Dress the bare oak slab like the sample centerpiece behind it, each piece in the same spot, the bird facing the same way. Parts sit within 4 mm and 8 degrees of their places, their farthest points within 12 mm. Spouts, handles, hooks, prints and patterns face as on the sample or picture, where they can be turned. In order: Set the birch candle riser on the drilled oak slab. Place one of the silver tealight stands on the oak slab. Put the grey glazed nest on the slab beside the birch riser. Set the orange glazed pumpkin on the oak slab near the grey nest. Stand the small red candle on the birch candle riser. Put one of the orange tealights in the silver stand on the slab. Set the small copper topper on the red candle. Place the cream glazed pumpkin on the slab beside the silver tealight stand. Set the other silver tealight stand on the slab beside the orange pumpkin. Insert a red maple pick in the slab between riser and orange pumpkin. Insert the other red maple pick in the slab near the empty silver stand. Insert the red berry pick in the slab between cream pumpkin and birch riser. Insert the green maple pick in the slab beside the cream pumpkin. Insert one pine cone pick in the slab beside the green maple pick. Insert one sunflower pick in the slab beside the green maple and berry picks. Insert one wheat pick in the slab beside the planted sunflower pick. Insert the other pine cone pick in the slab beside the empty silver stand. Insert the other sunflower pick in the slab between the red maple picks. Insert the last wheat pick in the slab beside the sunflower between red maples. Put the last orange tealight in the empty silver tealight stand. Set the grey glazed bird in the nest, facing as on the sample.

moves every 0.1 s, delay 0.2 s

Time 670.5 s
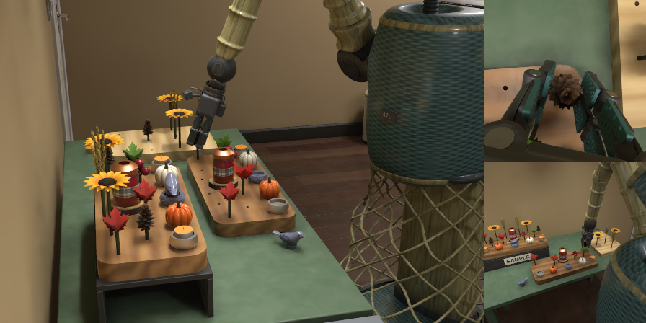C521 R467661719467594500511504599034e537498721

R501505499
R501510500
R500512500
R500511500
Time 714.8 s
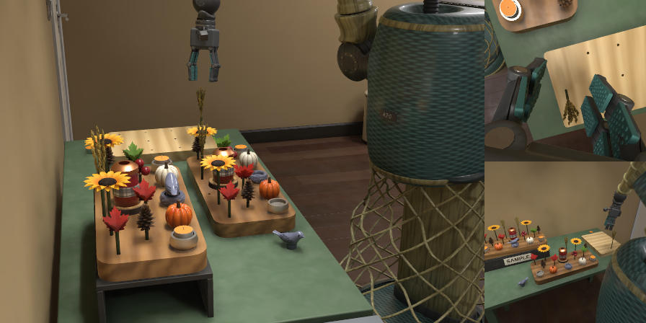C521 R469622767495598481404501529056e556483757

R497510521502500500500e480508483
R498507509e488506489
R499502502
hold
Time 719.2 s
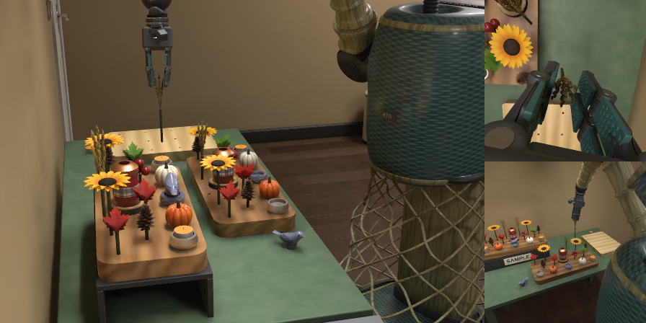C521 R444611697501599483400500497027e550500704

R526507454499495500500e518498491
R530508456499495500500e515492504
R533508459499494500500e513489512
R536509462499494500500e514491508
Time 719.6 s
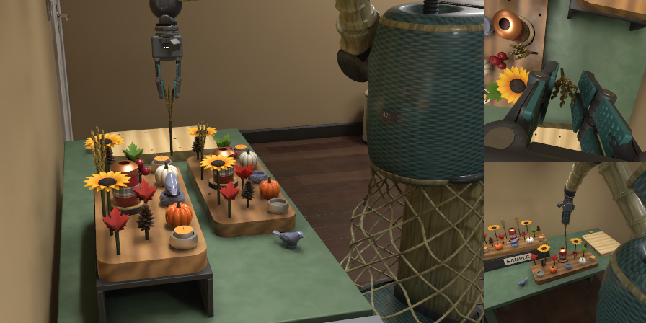C521 R455614676502599483401500489027e558499699

R538509463500495500500e512491509
R538510463500495499500e508491512
R536510467499495499500e505494510
R526513476499496499500e503498502
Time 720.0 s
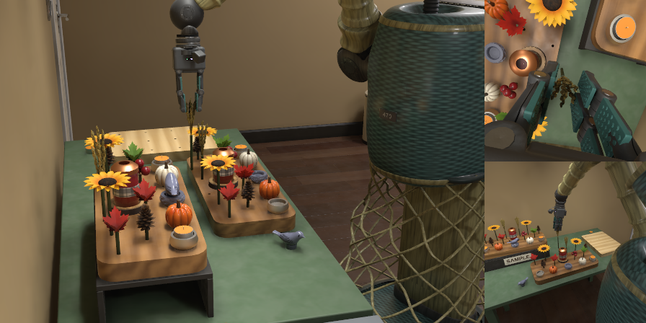C521 R471619659503599484402500480027e563495703

R515513485e500501497
R507509493
hold
hold
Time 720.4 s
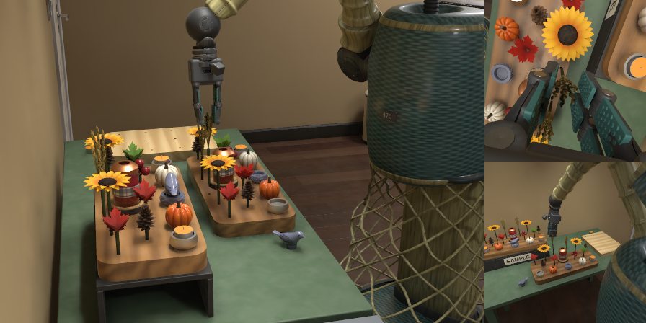C521 R479624652504599483403500477027e564495703

hold
R499507501
R499514502
R499516503
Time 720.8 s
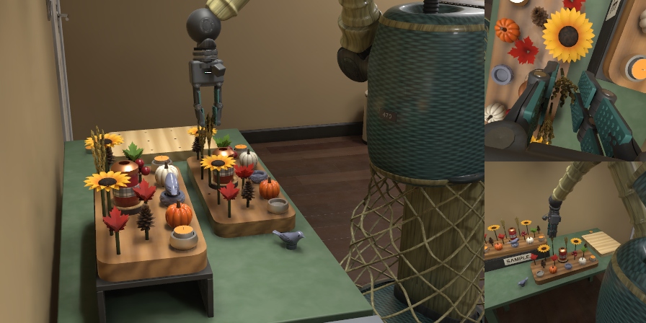C521 R479625652504598483403500477027e563496703

R499514502
R500510501
R501508499
R501506499
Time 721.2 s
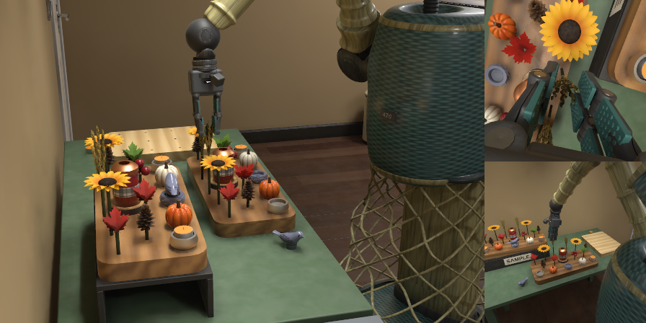C521 R479631653504598483403500477027e559497702

R500504500
hold
hold
hold
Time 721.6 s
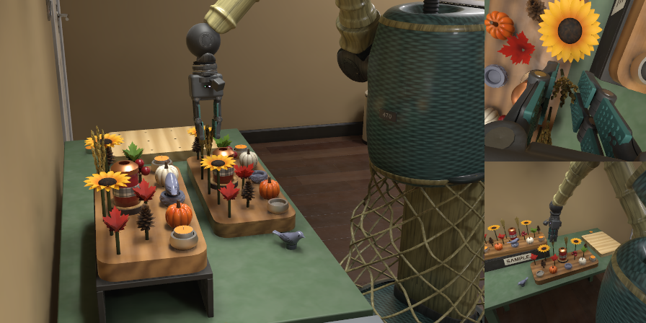C521 R479633653504598483403500477027e558498702

R501505500
R501511500e497504495
R500513500
R500510499
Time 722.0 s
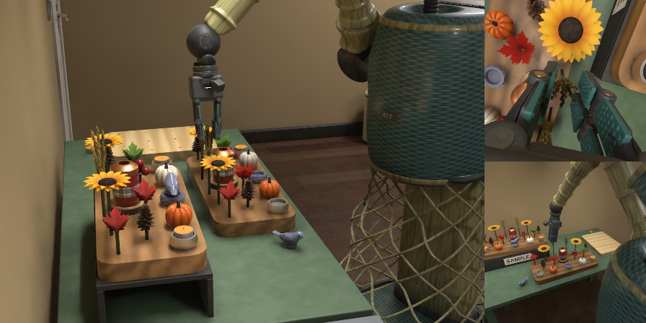C521 R479635653504598483403500477027e557499701

R500506500
R500504500500499501521
R500504500
hold
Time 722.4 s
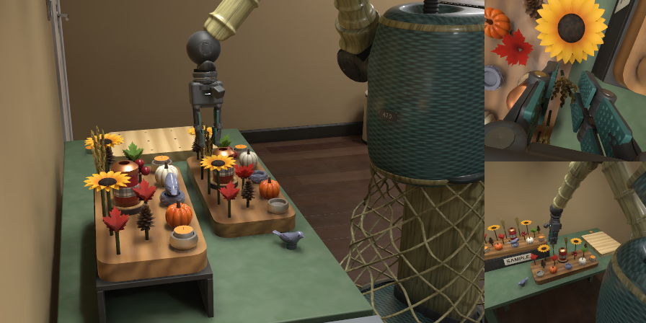C521 R479638653504598483403500477031e556499700

hold
R501497500
R501487500
R500475500
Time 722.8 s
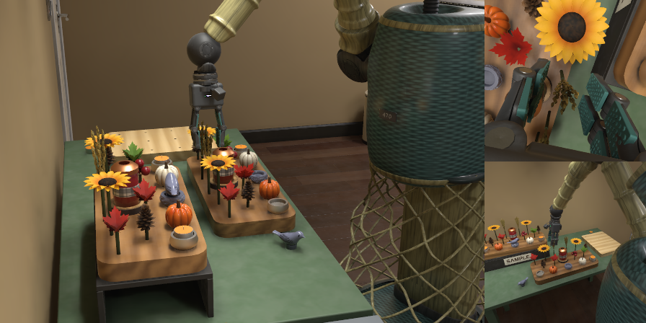C521 R479638653504598483403499476049e556500700

R498461501500501500500e520490506
R492455502500502500500e520491505
R476468506501505500500
R459486512502509500500
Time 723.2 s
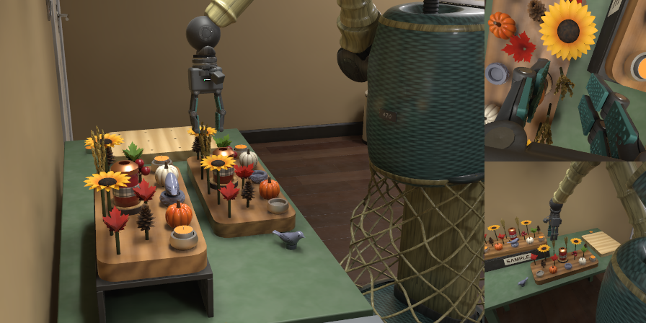C521 R477623653503598483403499478049e563495703

R452499521502511499500
R455503528501511499500e473510499
R459503533501511500500
R461503535502512501500
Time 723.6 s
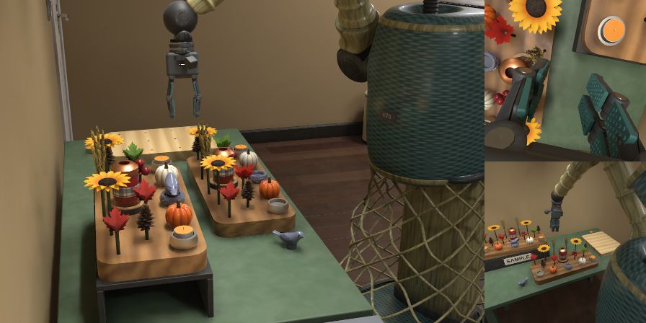C521 R459620662502599485400501492049e554499703

R462505537502512501500
R463505538502511500500e476509504
R464504538502511500500e476510503
R465504538502511500500e476511505
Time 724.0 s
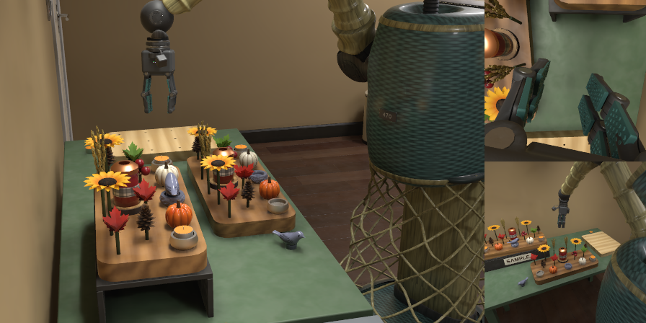C521 R441622678500599487400501510049e542503705

R464504538502511501500e475511507
R464505539502511501500e474512507
R465505539502511500500e474513507
R466505538502511500500e473515508
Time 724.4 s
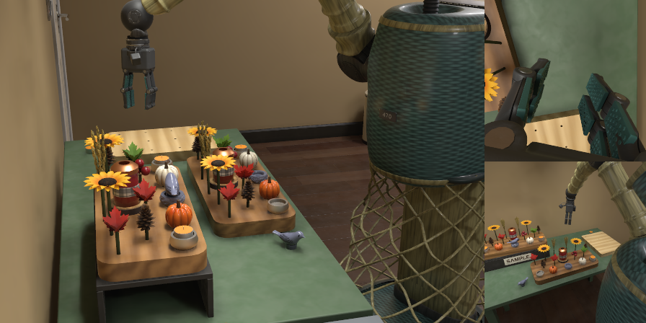C521 R425624695498599490404501526049e531507708

R465507538502511500500e473516509
R466509539502511500500e471517509
R468513538502511500500e471519509
R469516538502511500500e471521510
